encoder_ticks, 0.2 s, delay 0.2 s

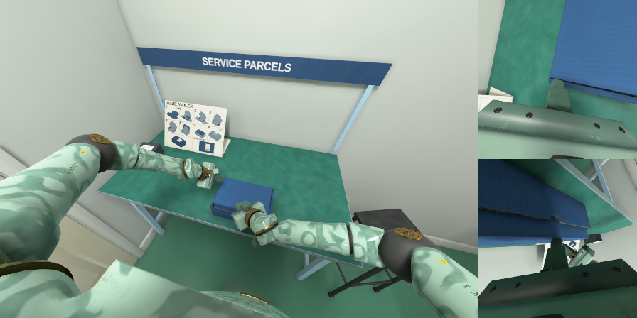R joints 56 10 -106 88 10 -48 89, 418 115 121, 54 58 -61, -73 68 -1, 0. L joints 75 40 -124 72 -37 4 64, 547 241 93, 49 -43 -76, -84 0 -54, 0. Torso joints 474. Base. Head 16 45. Camera 106 23 714, 68 20 -70, 28 -96 0
2689,2163,840,3048,2165,1505,3062,0,2898,2502,634,2868,1630,2098,2777,0,474,0,0,2048,2230,2557

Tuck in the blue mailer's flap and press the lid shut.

2659,2146,827,2989,2107,1542,3086,0,2895,2496,632,2860,1631,2101,2778,0,472,0,0,2048,2229,2557
